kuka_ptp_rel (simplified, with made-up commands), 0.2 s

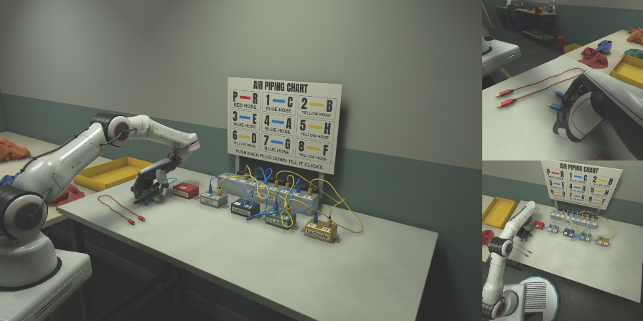R joints 16 59 55 -107 -133 125, 587 -80 3, -50 -6 -86, -12 99 -1, 9, tips 24 45 154, 25 89 157, 9 61 105, -14 57 94, -30 55 85. Torso joints 471. Base. Camera -599 -744 596, 93 22 -30, 24 -97 1

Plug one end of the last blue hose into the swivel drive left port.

PTP_REL {A1 0.35, A2 -1.89, A3 3.73, A4 -2.16, A5 2.66, A6 -2.82}
GRIP(8.7)
